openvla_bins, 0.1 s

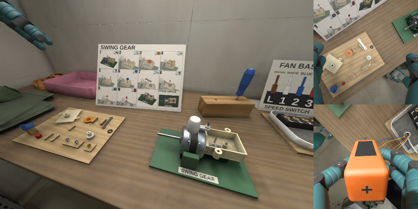R 352 -90 67, 0 85 53, 80 -32 51, 36, tips 0 -26 145, 12 27 146, -12 26 147. L -257 -144 229, 45 57 69, 66 30 -68, 126, tips 0 75 145, 12 -74 147, -12 -74 147. Base. Head 5 32. Camera 287, 0 -85 -53

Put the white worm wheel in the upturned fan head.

128 128 128 128 128 128 42 128 128 128 128 128 128 128 128 128 122 140 139 128 104 119 255 128 128 128 128 128 128 128 128 128 128 128 128 128 128
